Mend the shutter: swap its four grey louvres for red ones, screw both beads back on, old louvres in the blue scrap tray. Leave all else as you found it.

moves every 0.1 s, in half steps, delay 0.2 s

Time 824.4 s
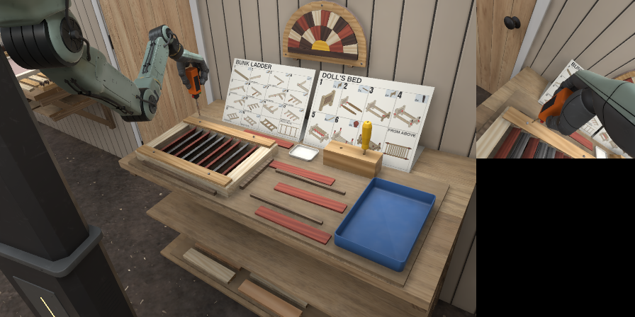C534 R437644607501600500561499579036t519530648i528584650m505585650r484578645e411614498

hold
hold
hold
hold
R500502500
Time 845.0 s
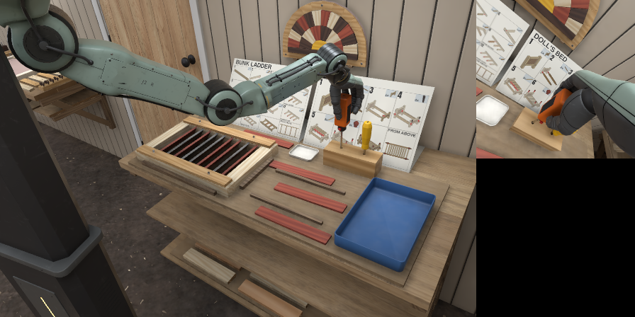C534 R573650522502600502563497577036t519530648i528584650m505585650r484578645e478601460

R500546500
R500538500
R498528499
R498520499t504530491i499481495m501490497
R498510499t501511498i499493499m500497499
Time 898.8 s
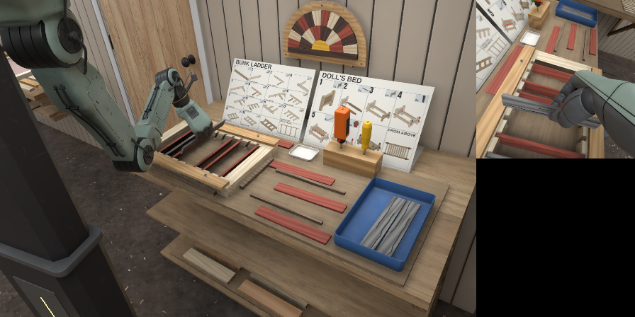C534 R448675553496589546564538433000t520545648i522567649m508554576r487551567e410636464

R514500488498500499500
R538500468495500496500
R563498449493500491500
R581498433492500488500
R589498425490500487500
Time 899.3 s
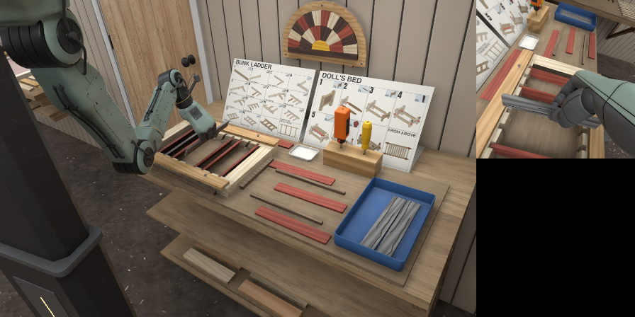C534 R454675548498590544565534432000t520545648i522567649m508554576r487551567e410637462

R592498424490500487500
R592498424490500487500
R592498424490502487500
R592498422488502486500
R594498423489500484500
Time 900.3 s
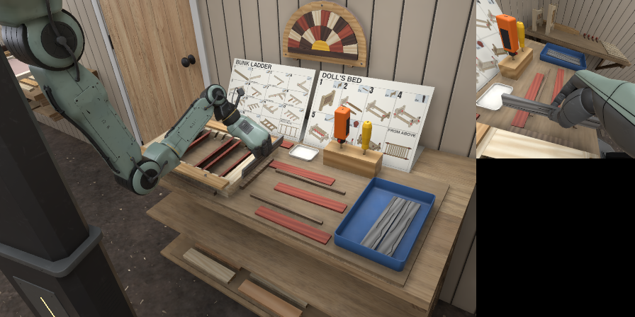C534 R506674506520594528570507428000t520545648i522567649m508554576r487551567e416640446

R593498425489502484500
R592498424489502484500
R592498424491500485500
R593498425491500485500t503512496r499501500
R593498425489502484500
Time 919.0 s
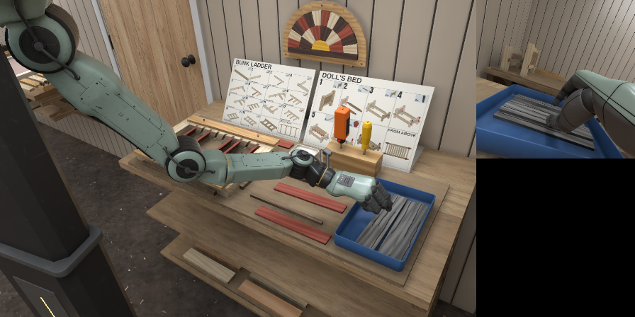C534 R582686444558581491559450437013t519533649i521578650m508552589r487549579e450630441

R484470511t500501500
hold
R500500500
hold
Ri500501500
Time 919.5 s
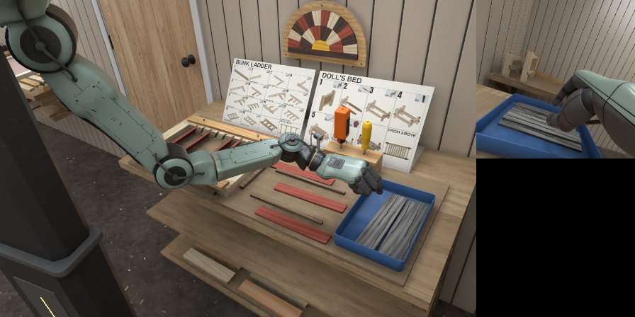C534 R577676448558581491559450437011t519534649i521578650m508552589r487549579e442634441

Rt500495501i499507501
Rt500481503i499522503
Rt500465501i499537500
Rt501463498i500537497
Rt500471496i500524496
hold
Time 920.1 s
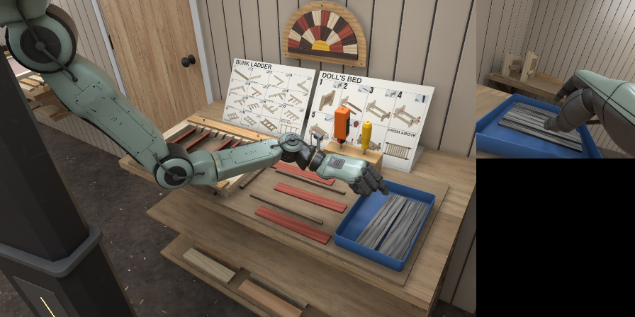C534 R577676448559581491559450437042t519516652i519601653m508552589r487549579e442634441

hold
hold
hold
R490500509498484506500t500507501i500497501
R478498516493468512500t500510501i500493501
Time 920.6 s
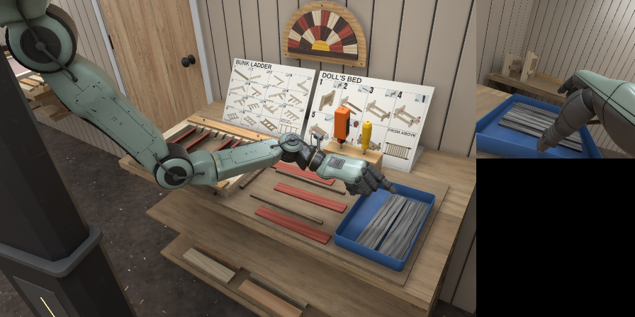C534 R577676448559581491559450437081t519487647i520623649m508552589r487549579e442634441

R473496517491462511500t500512501i500491501
R473494517489462510500t500511500i500490500
R475496518491464511500t500511500i500491499
R477498518491464511500t500510499i500490499
R477498518491464511500t501509495i500490495
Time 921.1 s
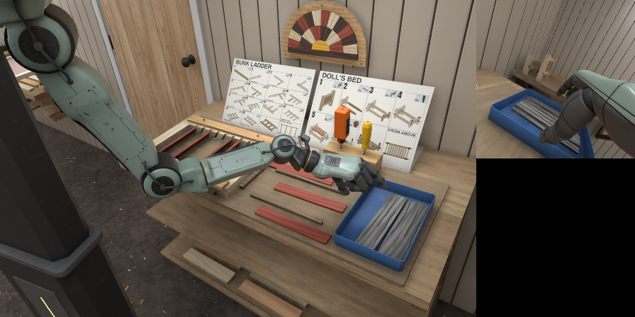C534 R571675452552585499577452459062t519501649i520612650m508552589r487549579e434638436

R477498518491466511500t501510489i500490490
R478496516492466509500t501510484i501491485
R475498518491464511500t501506489i501496491
R474498519490462513500t501505491i501497492
R475496522490460513500i500499498
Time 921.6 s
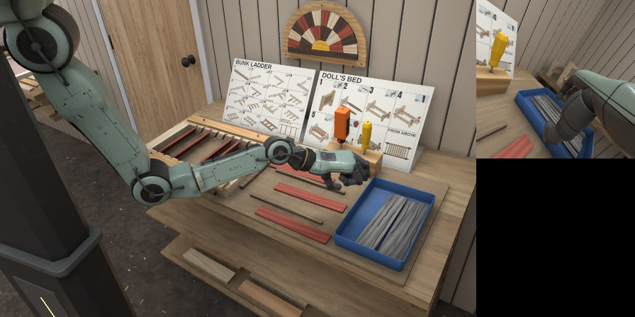C534 R564675457542590507591459491036t521518638i520594639m508552589r487549579e429639433

R475496522490458513500i501497496
R473498523489456515500t501500499
R472502525489458515500
R472508525489458515500
R469512526489458515500t499500500
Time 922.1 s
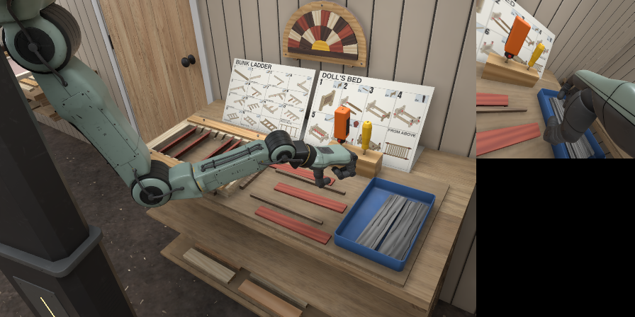C534 R556674463527596511591471531028t522523629i522589631m508552589r487549579e430639431

R468522528489460515500t499500500
R468532528490464513500
R469544526493470512500
R470552524493476510500
R473556521495480507500
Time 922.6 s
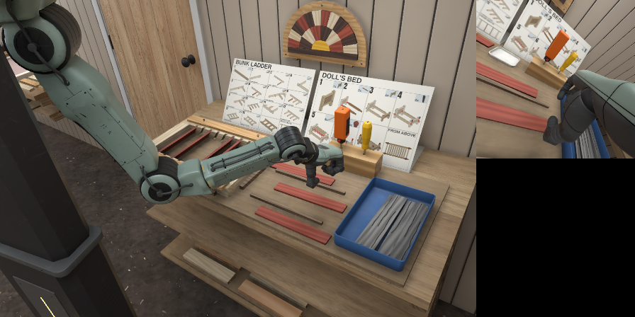C534 R547679471512599508575486565028t522523629i522589630m508552589r487549579e436637432

R476556520496484505500
R477554518498486506500
R480548515498488506500
R487530510
R494510504500498500500
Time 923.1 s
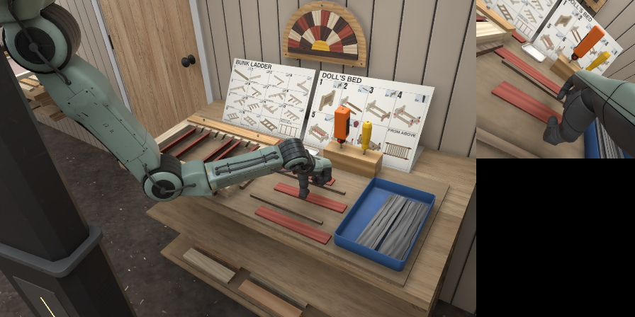C534 R539694477504600504562494579028t522523629i522589630m508552589r487549579e438637433

hold
hold
R500516500
R500532500
R500534500
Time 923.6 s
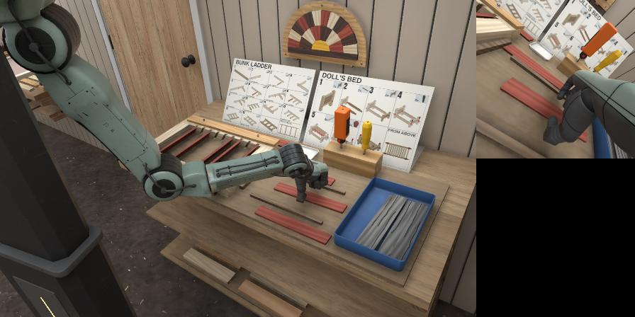C534 R538698478503600504559495580028t522523629i522589630m508552589r487549579e438637433

R500524500
R500512500
R500504500
hold
hold
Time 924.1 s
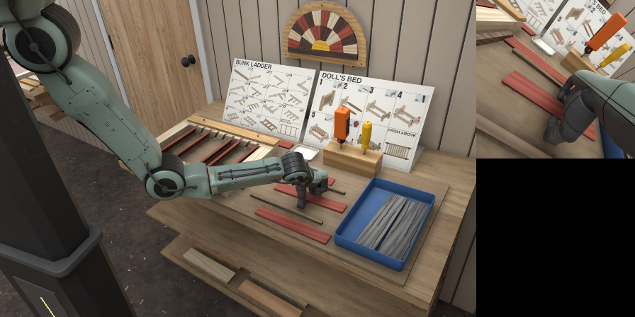C534 R538705478503600504559495580028t522523628i522589630m508552589r487549579e439636433

Rt500503500i500496500
Rt500504500i500495500
R498502499t500505500i500495500
Rt500504501i500495500
Rt501504501i501495500
Rt500499500i500499499
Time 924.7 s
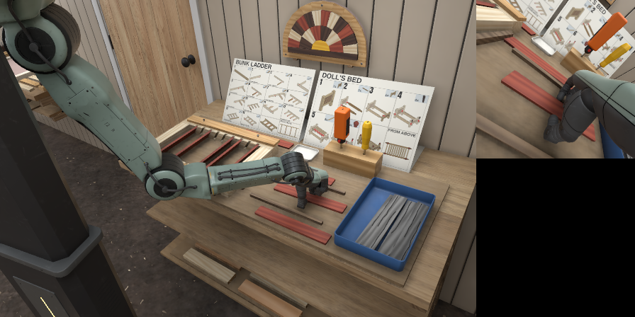C534 R538705478503600504559496580023t522526628i522584630m508552589r487549579e439636433

Rt501503499i501497498m500500498r500500498
Rt501506498i501493497m500499496r500500496
R499502502t501507498
Rt500508498i501492498m500500496r500500497
Ri501491498m500500496r500500497
Rt501508498m500500496r500500497
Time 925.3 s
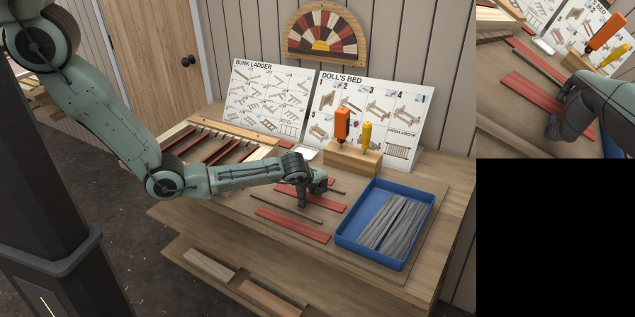C534 R538705478503600504559495580019t522528628i523582630m508551586r487549576e439636433

Ri502491497m500500496r500501497
Rm500500496r500501497
hold
Rm500501497r500501497
hold
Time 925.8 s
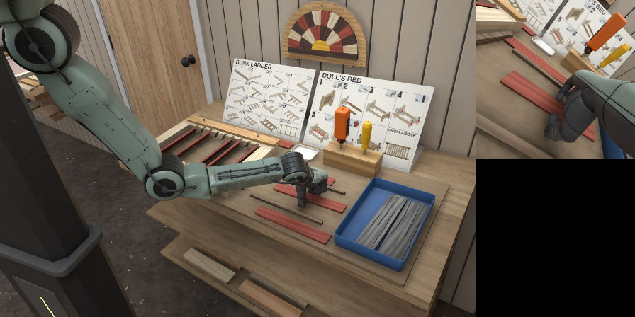C534 R538705478503600504559495580019t522529629i523582631m508552580r487550571e438636433

R500498500
R499492502t500508497m500502499r500501499
R499486502
R500480500
R500476500
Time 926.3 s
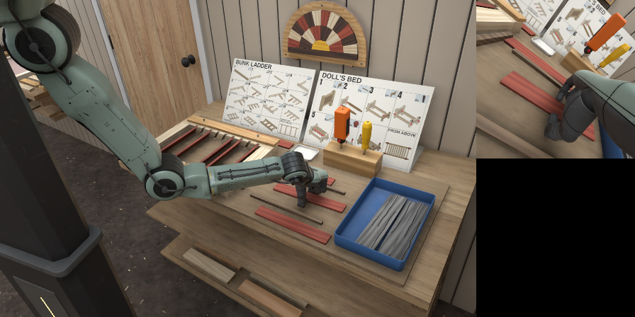C534 R538704478503600504559495580020t523529629i524582631m508553577r487551568e438636433

R500470500
R500476500
R500488500
hold
hold
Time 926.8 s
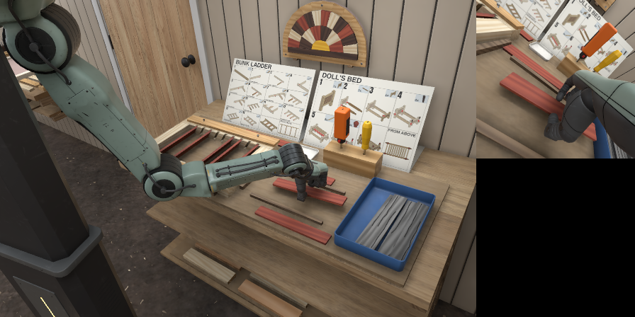C534 R538698478503600504559495580020t522529629i524582631m508554576r487551568e437637433

R485474515500512500500
R467450531500524500500
R454442541500532500500
R448442545502540501500
R450456546502544501500
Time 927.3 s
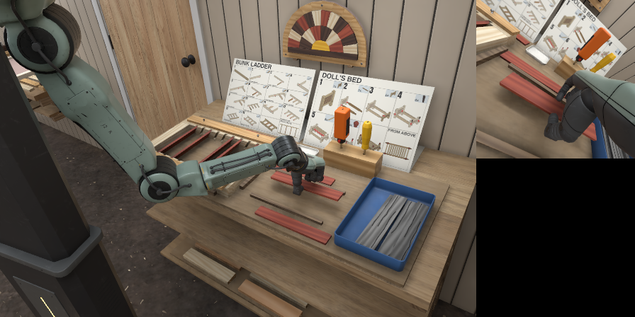C534 R534692481503600504566495575020t522529629i524582631m508554576r487551568e432638434

R455474544502544501500
R458486541502544501500
R459492539502544501500
R458498536500544500500
R460500537500544500500
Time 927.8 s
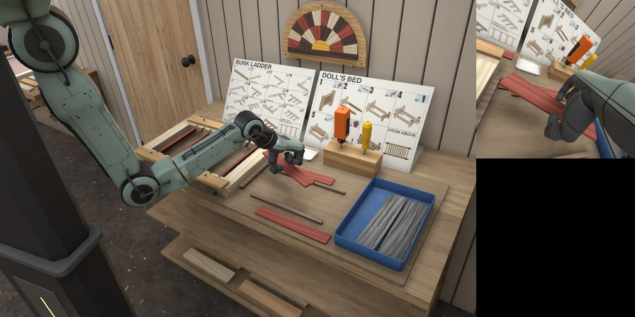C534 R521682493504600503591495542020t522529629i524582631m508554576r487551568e418642435

R459500539502546501500
R458500541502548501500
R456500542502550501500
R456500542502550501500
R456500542501550503500
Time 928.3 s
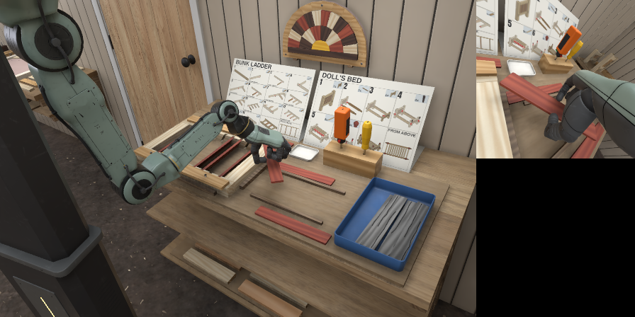C534 R509681503506600502600494499020t522529629i524582631m508554576r487551568e415642439

R455500544501552503500
R456502542501550503500
R460508537501544503500
R467512531499536502500
R481510520499520502500
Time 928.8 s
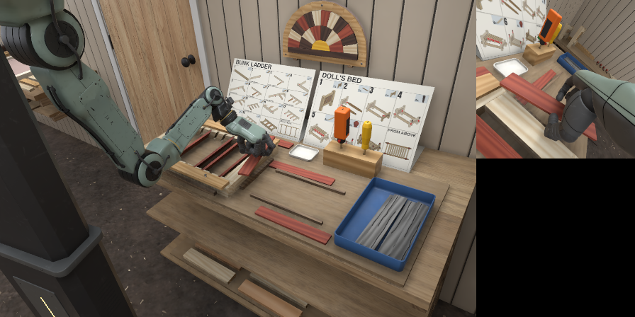C534 R497681515507600501587494452020t522529629i524582631m508554576r487551568e418638453

R492504508501506503500
hold
hold
hold
hold
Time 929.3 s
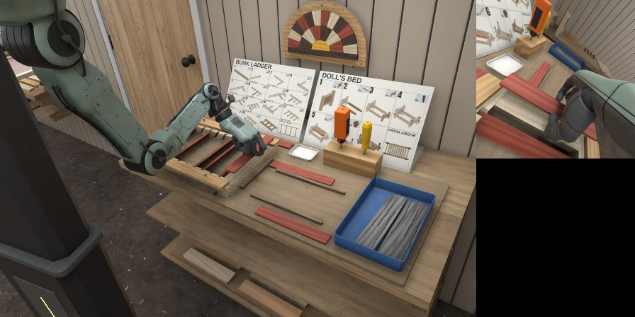C534 R492683520507600500578495437020t522529629i524582631m508554576r487551568e420636460

R500504500
R500514500e502514501
R501522498e501526503
R500522500e500526500
Re499512502
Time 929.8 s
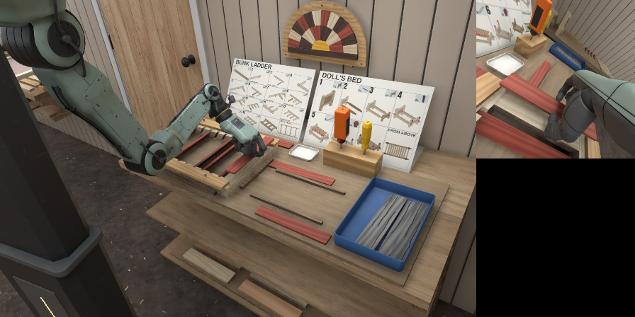C534 R492685519506600500578495438020t522529629i524582631m508554576r487551568e420637460

R500502500
hold
hold
hold
R500516500t501508496i500491497
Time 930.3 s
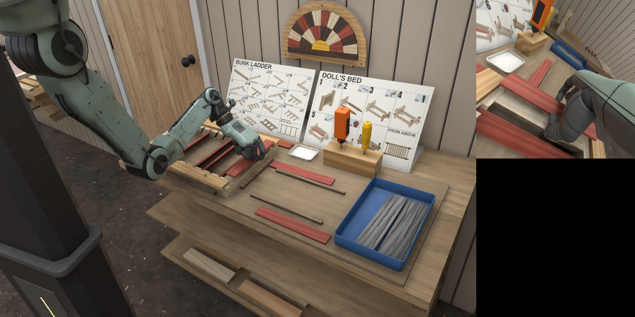C534 R492688519506600500578495438020t522529629i524582631m508554576r487551568e420640460

R500530500
R500530500
R500522500t500506498i501493498
R500512500t500502499i501497499
Rt500499500i500500499
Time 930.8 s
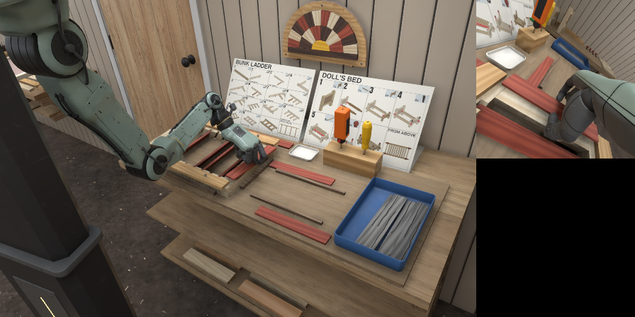C534 R492693519506600500578495438020t523529629i523583631m508554576r487551568e420641460

Ri500501500
Rt499498500
Ri500502500
Rt499496500i499503500
Rt499494501i499507500m500499504r500499503
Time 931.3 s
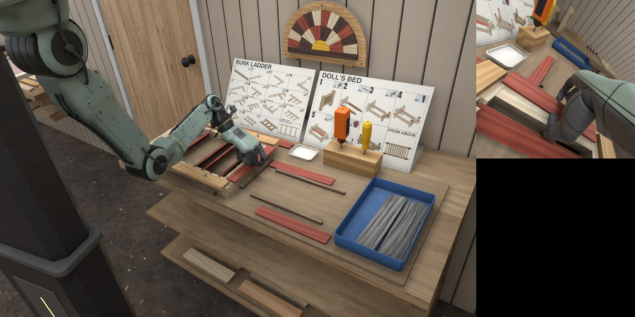C534 R492694519506600500578495438022t523528628i523584631m508554576r487551568e420641460

Rt499494501i499505500m500500507r500498507
Rm500500507r500497508
Rm500500507r500499507
Ri500499500m499499506r500499505
Rm499499505r500500503
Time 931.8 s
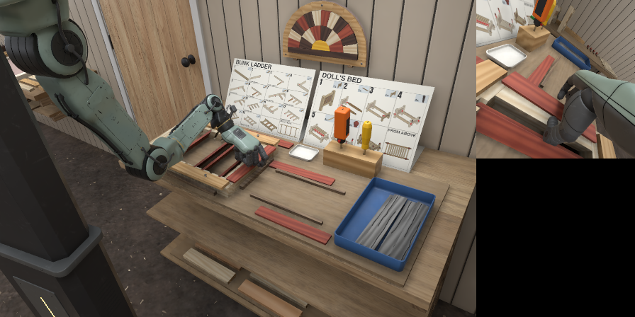C534 R492694519506600500578496438031t522522629i522590631m508554582r487549574e420641460

R500502500498500499500m500499503
hold
hold
R503500497
R509498493
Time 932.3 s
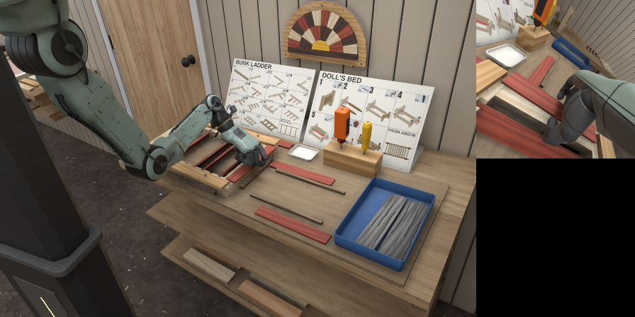C534 R492694519506600500578495438030t522522629i522589631m508552589r487548579e420640460

R513498490t500500501
R510494491t500501500
R504474495t500502499
R501456498
R499450502
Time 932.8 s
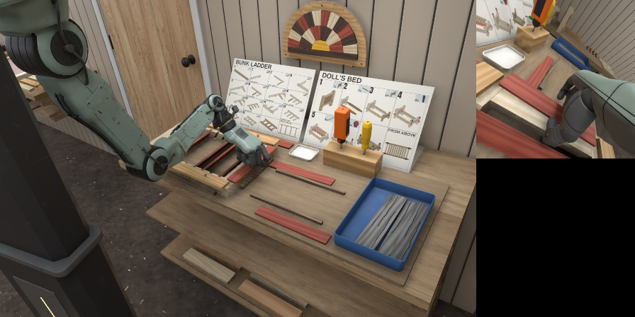C534 R494693518506600500578495438031t522521630i522589631m508552590r487548579e420641459

R499454502
R500472500
hold
hold
hold
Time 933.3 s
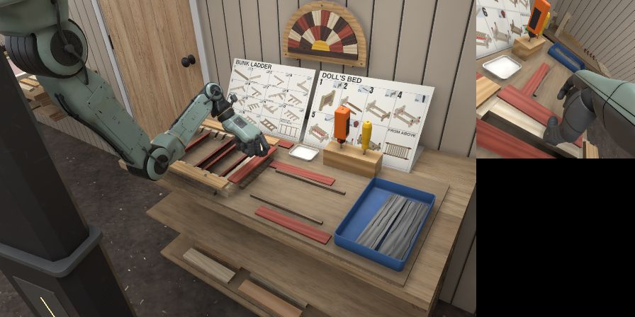C534 R494682518506600500578495438029t521523629i522589631m508552590r487548579e421640460

hold
Rt501499504i500504506m499500505
Rt501490515i502515516m498506526
Rt502476519i504527518m498532550
Rt500469513i508525511m501560551
Rt499476504i506517502m502563530
Rt497488499i505508499m501541508
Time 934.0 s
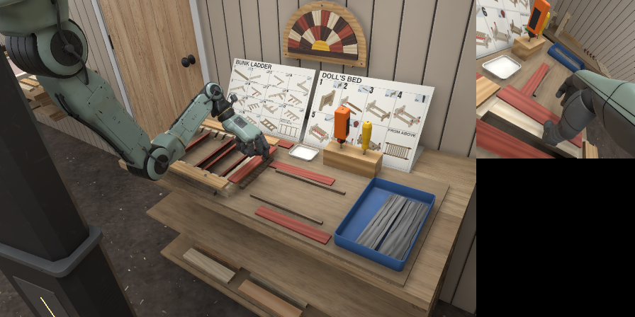C534 R494682517506600500578495438053t523511644i524608648m507559620r487548579e421640460

Rt497496499i502503499m501519500
Rm500507500
Rt499502501i500498501m500499500
R503500499503500503500t500509501i500494501m500494500
R505498498507500509500t500511501i500491501m500491500
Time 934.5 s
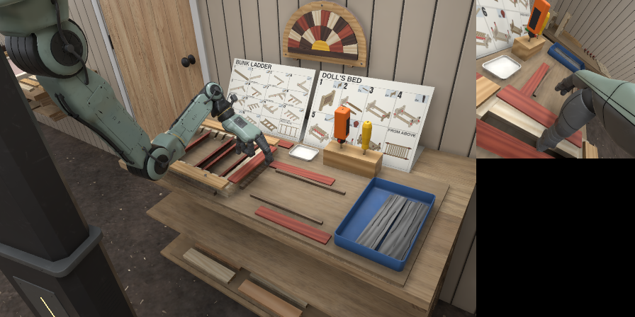C534 R494682517506600500578495438115t520487647i531625649m508625650r487548579e421640460

R509496495510500513500t500511501i500491500m500490500
R509494493511500516500i500494498m500490500
R507494494509500515500t500506500i500494499m500489500
R507496494510500513500i500492499m500489500
R509496495510500513500t500502498i500490500m500489500
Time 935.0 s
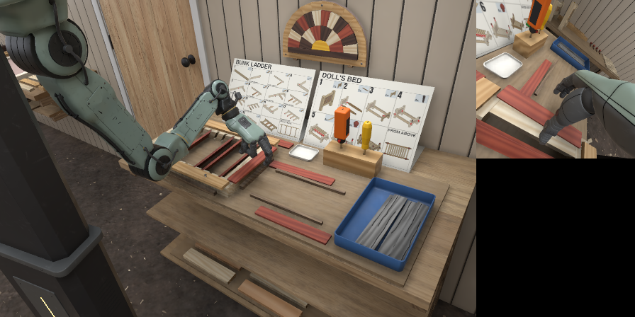C534 R495682517497600506578506437093t520500650i530612650m508613650r487548579e423640459

R509496495510498513500t500504499i500490500m500489500
R509496495510498513500t500508500i500490500m500489500
R508496492510500513500t500510500i500489500m500489500
R507494494512500514500t500511500i500489500m500490500
R507496494511500516500t500511500i500489500m500490500
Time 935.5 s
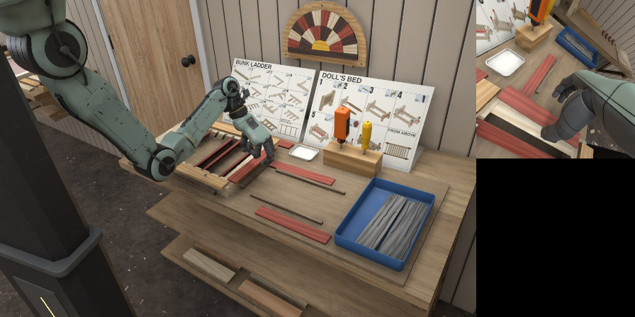C534 R497681516484598515577522440070t520508649i530598650m508595650r487548579e427640458

R509498495509500515500t500511500i500489500m500489500
R509498495510498513500t500511500i500489500m500495500
R507496494510498513500t500511500i500495500m500495500
R507496494510500513500t499511500i500496500m500497500
R507498494510500513500t499500500
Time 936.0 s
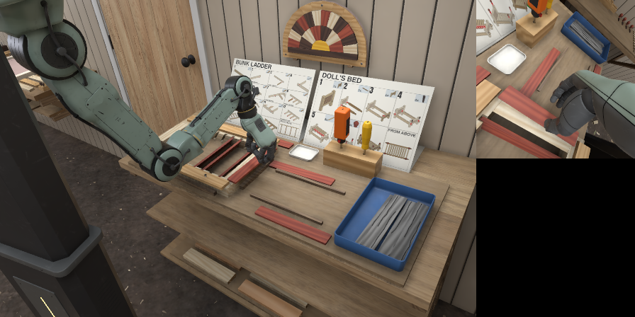C534 R498680515471592525573538443036t520525649i530580650m508579650r487548579e431639456

R507500494510500513500t500504499i500495499m500496499r500500499
R506500496510500513500t500502500i500499500m500499500r500500501
R506500496509500515500t500502500m500499500r500500501
R509502495513500516500t501507499i500498500m500498499r500500499
R509504495516500518500t500501500i500501500m500501500r500501500
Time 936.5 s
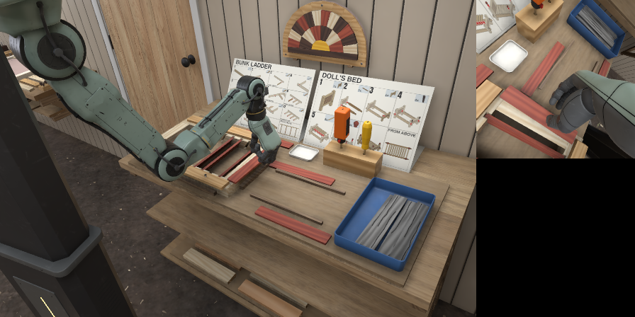C534 R500679514460585533567552447022t519534648i530574649m508574650r487548579e436638455

R507512494516500522500t500501500i500501500r500500501
R507520494518500525500r500500501
R503524497516502522500
R500524500513502514500
R497524501510502511500
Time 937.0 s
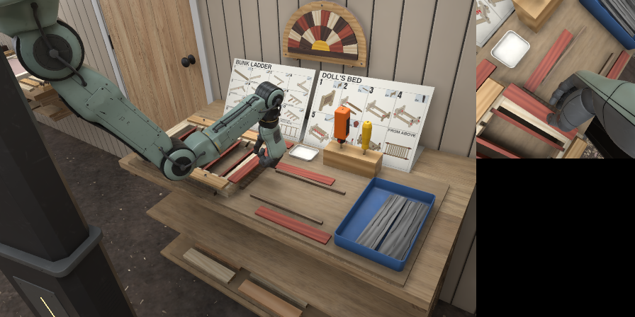C534 R501681513444570544555571457020t520536648i530576650m508575650r487549580e442636453

R496524500509502510500
R497522501509502510500
R497524501509502510500
R499524502509502510500
R497522501509502510500
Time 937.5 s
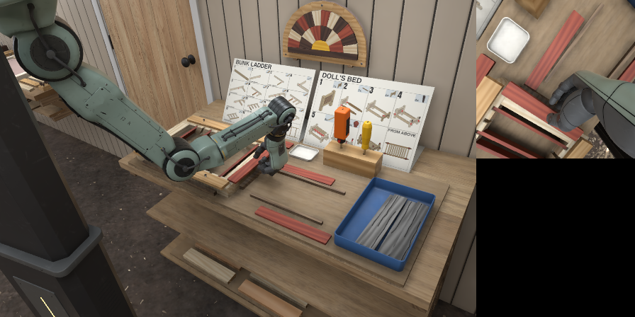C534 R500687514436557552544582464020t520536648i530576650m508575650r487549580e445635451

R497516501506502507500
hold
hold
hold
R497500501500500500500
